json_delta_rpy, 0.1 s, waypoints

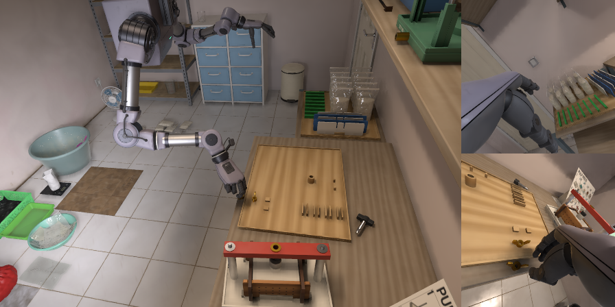R 360 -467 58, 0 0 -100, 66 -75 0, 20, tips 15 30 124, 22 65 125, 5 65 125, -11 40 66, -27 37 59. L 499 380 347, 43 0 -90, -90 0 -43, 96, tips 15 12 123, 26 -105 124, 5 -106 125, -16 -106 122, -40 -102 103. Base. Camera 442 -1296 872, -9 79 -61, 100 4 -8

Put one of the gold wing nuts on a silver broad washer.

{"right": {"position": {"x": 1.0, "y": 0.2, "z": -6.0}, "rotation": {"roll": 0.0, "pitch": -0.1, "yaw": 0.0}, "grip": 0.14, "thumb": {"thumb_x": 0.0, "thumb_y": 1.0, "thumb_z": 0.0}, "index": {"index_x": 0.0, "index_y": -3.0, "index_z": 0.0}, "middle": {"middle_x": 0.0, "middle_y": -2.0, "middle_z": 0.0}, "ring": {"ring_x": 0.0, "ring_y": -1.0, "ring_z": 0.0}, "little": {"little_x": 0.0, "little_y": 0.0, "little_z": 1.0}}, "left": {"position": {"x": -0.1, "y": 0.1, "z": 0.0}, "rotation": {"roll": -0.1, "pitch": 0.8, "yaw": 0.0}, "thumb": {"thumb_x": 0.0, "thumb_y": -0.1, "thumb_z": 0.0}}, "base": {"forward": 0.3, "left": -0.5, "turn_left": 0.0}}
